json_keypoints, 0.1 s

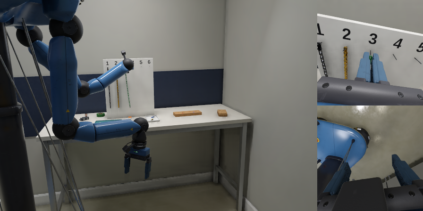R 318 -274 726, -15 -1 -99, 40 -91 -5, 94. L 707 326 1162, 51 85 -14, 86 -51 -1, 8. Base. Camera -299 -1099 1283, 66 71 -23, 73 -68 -2
{"right": {"points": [335.8, -273.4, 844.9, 295.0, -222.3, 729.3, 340.7, -326.6, 723.3]}, "left": {"points": [646.0, 223.7, 1179.1, 718.7, 318.6, 1162.0, 694.9, 332.8, 1162.2]}, "base": [0.0, 0.0, 0.000]}

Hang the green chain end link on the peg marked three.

{"right": {"points": [335.6, -273.5, 845.0, 294.8, -222.4, 729.4, 340.5, -326.6, 723.4]}, "left": {"points": [648.2, 227.3, 1178.7, 717.8, 324.1, 1161.7, 700.3, 334.5, 1161.8]}, "base": [-0.1, -0.1, 0.000]}
